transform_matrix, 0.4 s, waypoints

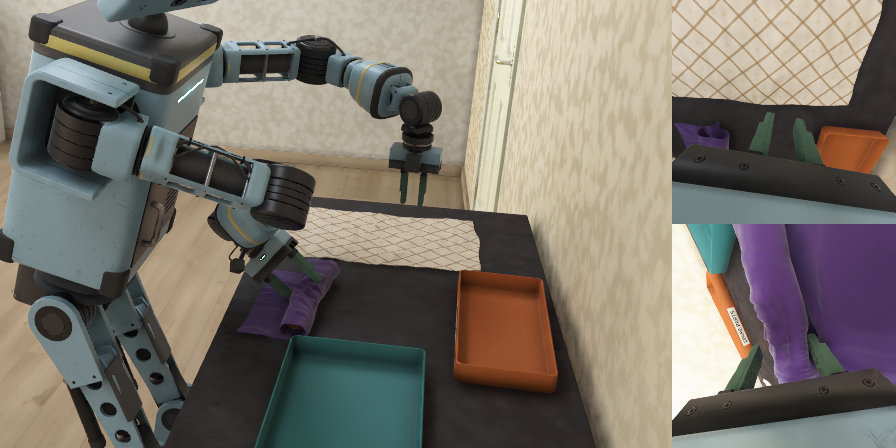R 352 34 42, 78 -14 -61, -60 10 -79, 63. L 554 282 161, 0 -1 -100, 99 -16 0, 28. Base. Camera 536 -1443 827, -8 92 -39, 99 11 5
right matrix: -0.171 -0.600 0.781 0.352 -0.985 0.103 -0.136 0.034 0.001 -0.793 -0.609 0.042; gripper: 0.063
left matrix: 0.160 0.987 0.004 0.554 0.987 -0.160 -0.005 0.282 -0.004 0.004 -1.000 0.161; gripper: 0.028
base: 0.000 0.000 0.000

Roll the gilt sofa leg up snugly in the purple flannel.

right matrix: -0.170 -0.895 0.412 0.344 -0.985 0.153 -0.075 0.033 0.005 -0.419 -0.908 0.058; gripper: 0.070
left matrix: 0.161 0.987 0.002 0.553 0.987 -0.161 -0.003 0.282 -0.003 0.003 -1.000 0.162
